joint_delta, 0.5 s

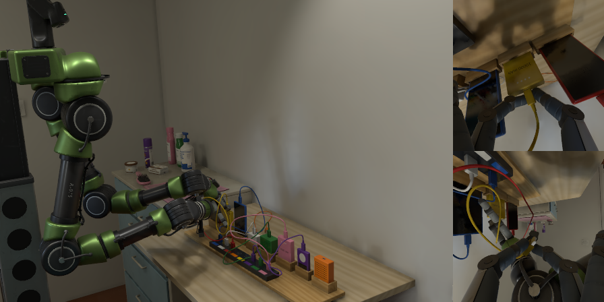R joints 4 -23 126 52 -40 -156, 456 -68 179, 36 88 -32, -93 36 -5, 47, tips 0 -8 146, 12 102 130, -12 11 146. L joints -37 13 94 113 88 106, 608 25 127, 63 9 -77, 30 89 35, 51, tips 0 13 146, 12 -103 128, -12 -7 141. Torso joints 583. Base. Camera -201 -1519 748, 46 86 -23, 88 -48 -5

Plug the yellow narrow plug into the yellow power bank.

R499501500498501502485t500505498i500501498m500492497 L502497489505495510488t500490497i500500500m500522488
